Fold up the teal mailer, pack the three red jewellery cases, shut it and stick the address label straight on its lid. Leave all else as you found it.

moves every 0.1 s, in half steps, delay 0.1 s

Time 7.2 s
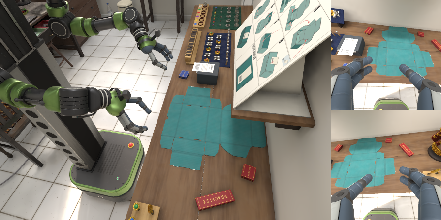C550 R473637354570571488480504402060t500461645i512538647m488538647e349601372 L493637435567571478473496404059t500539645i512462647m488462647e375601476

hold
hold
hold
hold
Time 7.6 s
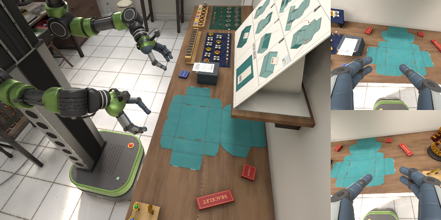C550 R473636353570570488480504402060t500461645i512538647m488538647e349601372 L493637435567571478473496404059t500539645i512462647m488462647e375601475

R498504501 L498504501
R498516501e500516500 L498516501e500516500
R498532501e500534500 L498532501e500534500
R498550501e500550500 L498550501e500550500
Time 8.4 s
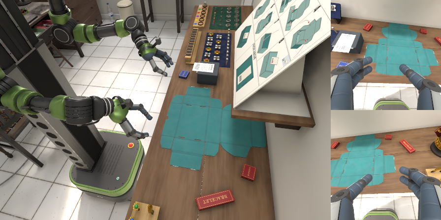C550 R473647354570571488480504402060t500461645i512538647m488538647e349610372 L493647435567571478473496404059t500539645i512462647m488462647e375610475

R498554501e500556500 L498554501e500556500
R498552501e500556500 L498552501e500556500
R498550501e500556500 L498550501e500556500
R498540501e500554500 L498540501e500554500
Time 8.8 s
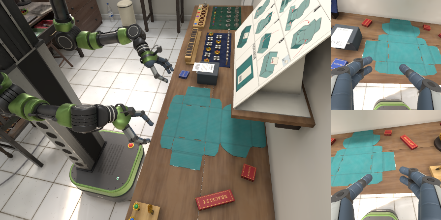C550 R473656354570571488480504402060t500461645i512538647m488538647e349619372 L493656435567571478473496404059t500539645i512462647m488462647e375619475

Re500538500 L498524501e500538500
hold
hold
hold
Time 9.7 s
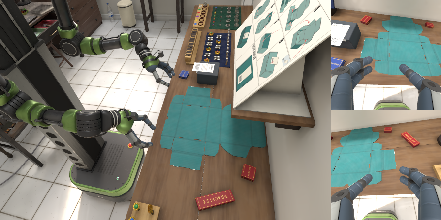C550 R474661354570570488480504402060t500461645i512538647m488538647e352626371 L494662435567571478473496404059t500539645i512462647m488462647e377627475

R625524491 L623524492
R632524491 L632524491
R632522491 L632522491
R630522492 L630520492
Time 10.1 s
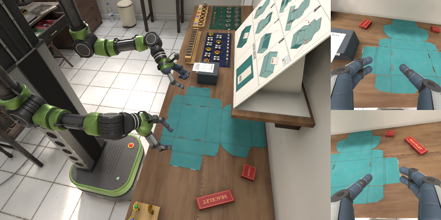C550 R494666352570571488480504402060t500461645i512538647m488538647e369628365 L514666433567571478473496404059t500539645i512462647m488462647e396628473

R630522492 L630520492
R626522493 L627522491
R609518494 L609518492
R585512496 L586514493
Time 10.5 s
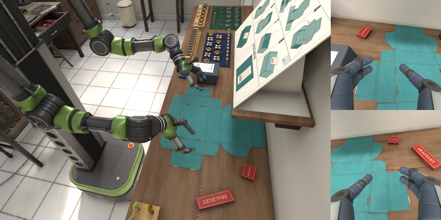C550 R516670350570571488480504402060t500461645i512538647m488538647e389625360 L536670432567571478473496404059t500539645i512462647m488462647e417625470

R551506496 L549506497
L523500499
hold
hold
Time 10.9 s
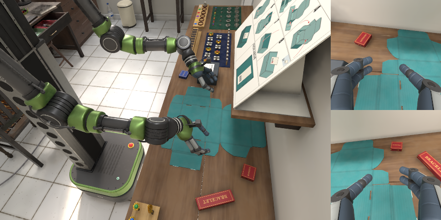C550 R527672350570571488480504402060t500461645i512538647m488538647e400622358 L547672431567571478473496404059t500539645i512462647m488462647e429621469

hold
hold
hold
hold
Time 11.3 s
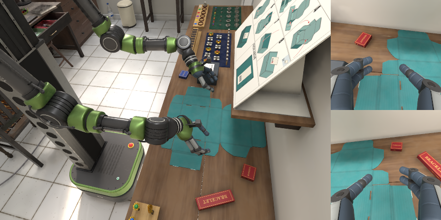C550 R527672350570570488480504402060t500461645i512538647m488538647e401622358 L547672431567571478473496404059t500539645i512462647m488462647e429621469

R499498498
hold
hold
hold
R506532500502500506500 L506532498502500506500
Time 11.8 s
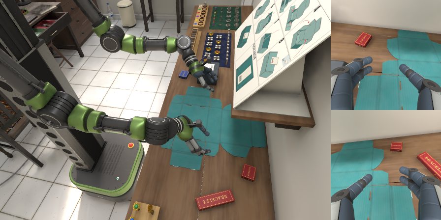C550 R527672349570570488480504402060t500461645i512538647m488538647e401622358 L547672431567571478473496404059t500539645i512462647m488462647e429621469

R512566498502500514500 L512566498504500511500
R518592498504498518500 L518594496503500516500
R520598498504498518500 L520598496504500518500
R514586498504500513500 L512586498504500513500
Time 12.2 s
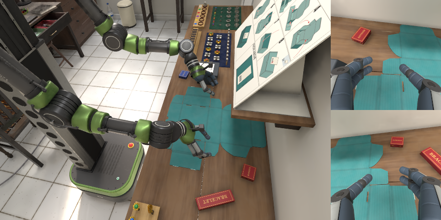C550 R529680349566574489480504402060t500461645i512538647m488538647e407619357 L549680431564574479473496404059t500539645i512462647m488462647e434619468

R502568499503500510500 L502566499503500510500
R487540500 L485540500
R473518500501500504500 L473518502501500504500
R454510500501500504500 L454508502
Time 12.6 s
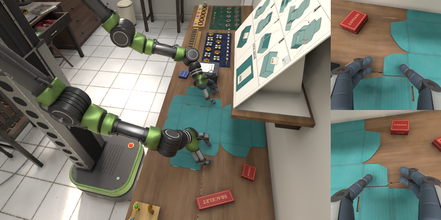C550 R531692349561578491480504402059t500461645i512538647m488537646e416614355 L551692430559578480473496404059t500539645i512462647m488462646e443614467

R437508501502500506500 L437508501500500506500
R421508502502500508500m500502501 L422508500501500508500m500499501
R406508503502500508500m500503501 L408508500501498508500
R396508502503500510500 L397508500501498510500
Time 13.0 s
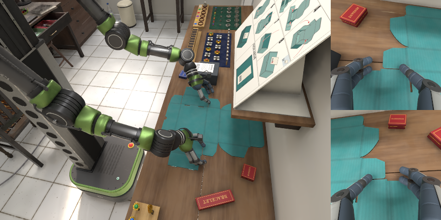C550 R524692349560579491480503402059t500461645i512538647m488536646e408618356 L543692430558579481473497404060t500539645i512462647m488462646e435618468

R391508501m500504501 L391508501499498511500
R391508501505502509500 L389508502499500511500
R393508501505502509500m500505501 L391508501499500511500
R402508502505502509500 L401508500
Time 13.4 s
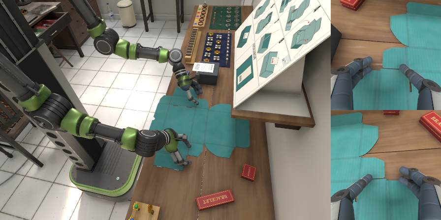C550 R508692349557582491480503402059t500461645i512538647m488536646e392625359 L527692431555582483473497404060t500539645i512462647m488461646e419624469

R415508502 L414508500499500509500m500501501
R432508503504500507500m500505502 L431508501
R446508503m500506502 L446508501498498507500
R465508503 L463508501
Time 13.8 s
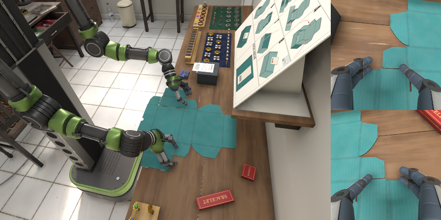C550 R494692349554584492480503402059t500461645i512538647m488537646e380627362 L514692431552584483473497404060t500539645i512462647m488461647e407627471

R477510501 Lm500501500
hold
Lm500501500
hold
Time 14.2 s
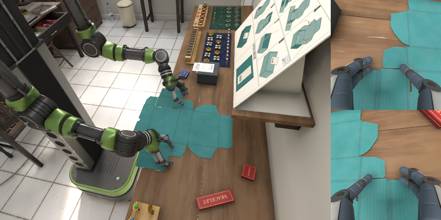C550 R491692349553584492480503402060t500461645i512538647m488538647e377627362 L510692431551584483474497404060t500539645i512462647m488462646e403628471

R492510502503502501500 Lm500501501
hold
hold
hold
R497486505 L496492499
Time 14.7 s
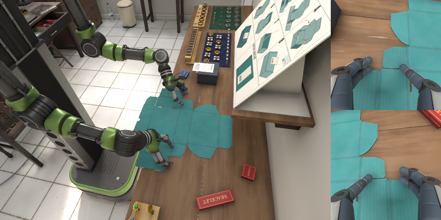C550 R491692349553584492480503402060t500461645i512538647m488538647e377627363 L510692431551584483474497404060t500539645i512462647m488462647e403628471

R497462511 L499472498
R484438535500494494500m500504500 L510444497492496507500
R465426560494486483500m500499499 L522420497487492511500
R431446585491478473500m500497499 L529424499478488517500m500500499
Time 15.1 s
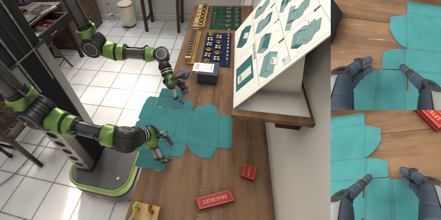C550 R490687352554584493481504402062t500461645i512538647m488542648e375628363 L511688430549585482475494403059t500539645i512462647m488463647e403628471

R408470599489472466500m500496499 L535442499471484522500
R394490608486470463500 L540462500464480526500
R390498609486468463500 L542478499463480529500m500499500
R388500609485468461500 L540484500464480531500
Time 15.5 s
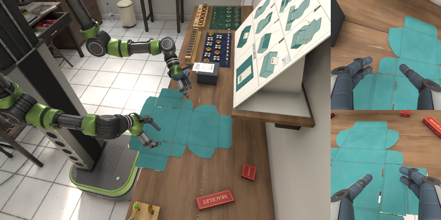C550 R476681368569572496496499400060t500461645i512538647m488538646e356627368 L517678430541587472486476404059t500539645i512462647m488463646e410627471

R390504609486468463500 L540486500463480529500
R396514609488468464500 L540488500463478529500
R408526605490472468500 L538488500465478528500
R437544585493480477500 L534490500470482524500
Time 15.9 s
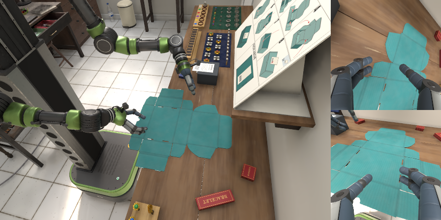C550 R460682386582556505513490401060t500461645i512538647m488538646e335622366 L523677430530586458502455410059t500539645i512462647m488462646e420624472

R467552561 L525492500477486520500
R490542533 L516494499485492511500
R497524516499498498500
L500498500496498501500
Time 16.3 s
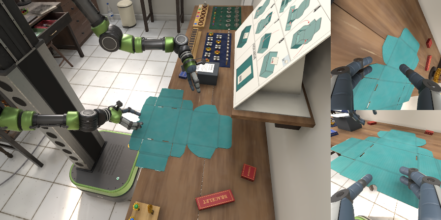C550 R454689396586550509518486403060t500461645i512538647m488538646e333621359 L527675429524583449514445417059t500539645i512462647m488462646e426622473

hold
hold
hold
Lt500521500i500514500m500514500
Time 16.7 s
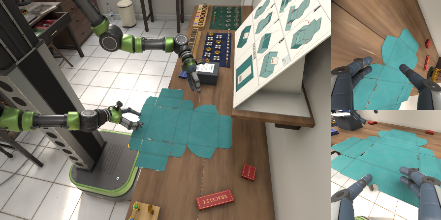C550 R454690397586550509518486403060t500461645i512538647m488538646e333621358 L527675429524582449515445418059t500539645i512462647m488462646e427622473

Lt500515502i500519498m500517499
Lt500520499i500521495m500521495
Lt500524495i500520494m500520494
Lt500525493i500518493m500519493
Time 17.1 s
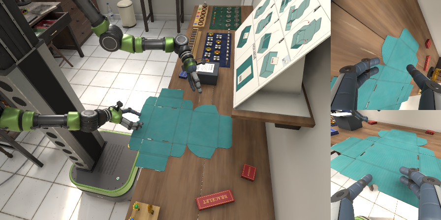C550 R454690397586550509518486403060t500461645i512538647m488538646e333621358 L527675429524582449515445418060t500558646i512482644m488481644e427622473

Lt500520494i500516494m500516494
Lt500515495i500515495m500515495
Lt500512495i500512495m500513495
Lt500511495i500508497
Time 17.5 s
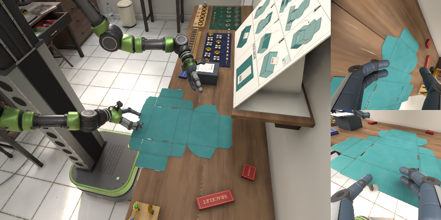C550 R454690397586550509518486403060t500461645i512538647m488538646e333621358 L527675429524582449515445418067t500584639i512501637m488500637e427622473

Lt500510494
Lt500509494
Lt500509495
Lt500507496
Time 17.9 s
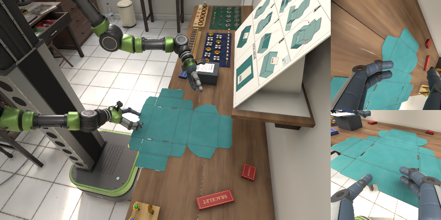C550 R454690397586550509518486403060t500461645i512538647m488538646e333621358 L527675429524582449515445418073t500596632i512506635m488507634e427622473

Lt500506495
R498506501 L500504500
R498520501 L504514499
R498532501 L509522495
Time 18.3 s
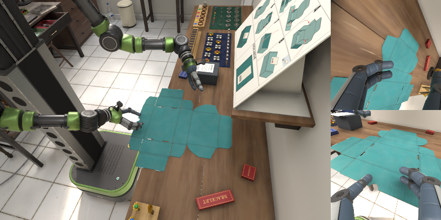C550 R454690397586550509518486403060t500461645i512538647m488538646e333621358 L528676429524582449515445418079t500603627i512507635m488507634e427622473

R498540501 L511528494
R497540499 L511524494
R497534499 L509520495
R497524499 L508530493
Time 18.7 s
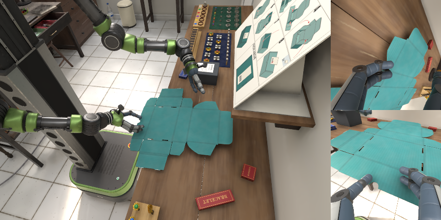C550 R454696397586550509518486403060t500461645i512538647m488538646e336622359 L529680428524582449515445418080t500604626i512507635m488507634e430621473

L513552487
L518564471
L521556447
L522536436
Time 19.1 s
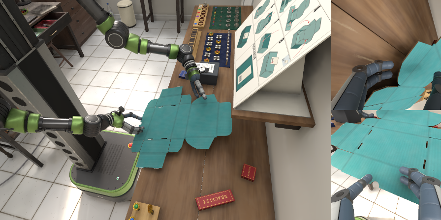C550 R454698397586550509518486403060t500461645i512538647m488538646e337623359 L532688425524582449515444418080t500604626i512507635m488507634e435618472

L517516436
R502482499 L511506450
R511452496501500496500 L505500471
R533438491501500491500
